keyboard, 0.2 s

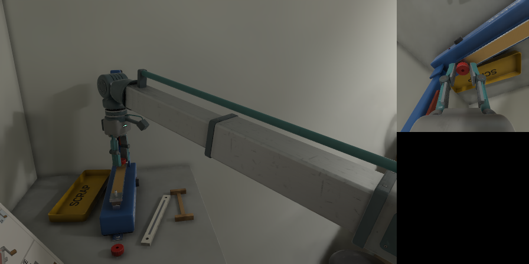R -244 346 820, 0 100 0, -35 0 -93, 31. Base. Camera 458, 0 30 95, 100 1 0

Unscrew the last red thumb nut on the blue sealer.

> q18 x16
